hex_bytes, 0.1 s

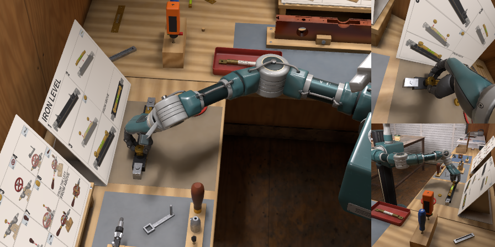R -153 1367 1160, -1 100 0, -85 -1 52, 20, tips 13 29 124, 24 64 125, 6 63 125, -10 42 56, -22 42 51. Base. Camera 1426, -1 74 68, 100 1 0

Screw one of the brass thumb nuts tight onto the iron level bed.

8058017FB804806865F307EB7B281B80682680D80882381B800800800800800800800800800
